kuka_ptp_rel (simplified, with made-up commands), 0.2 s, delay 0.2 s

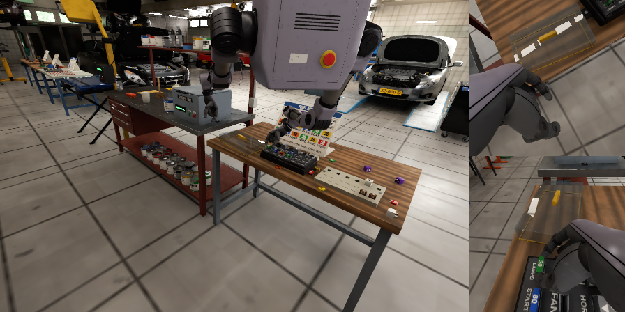R joints 16 -2 69 37 -75 -20, 475 -111 77, -41 41 -81, 86 47 -19, 12, tips 14 29 124, 22 67 125, 5 45 62, -12 43 56, -28 40 50. L joints 55 -1 32 6 -90 -46, 598 259 217, -46 34 -82, -51 65 56, 24, tips 15 -20 124, 23 -73 125, 5 -44 74, -11 -40 66, -27 -38 59. Torso joints 664. Base. Camera -719 311 631, 88 -15 -46, -15 -99 4

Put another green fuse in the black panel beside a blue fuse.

R: PTP_REL {A1 0.27, A2 0.12, A3 -0.72, A4 0.70, A5 0.45, A6 -0.46}
R: GRIP(0.0)
L: GRIP(23.6)
